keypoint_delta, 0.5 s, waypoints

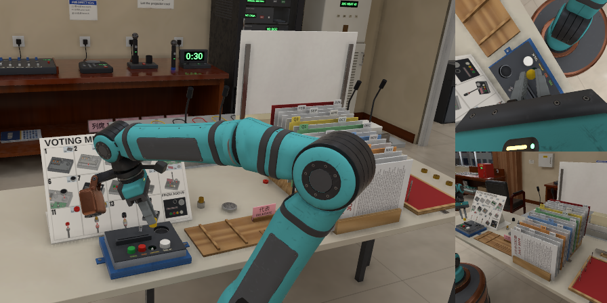R -160 602 1030, 38 92 3, 7 0 -100, 18. Base. Camera 737, 2 37 93, 100 -7 0

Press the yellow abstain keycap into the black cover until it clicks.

R501559496498500492497500508 B500500500
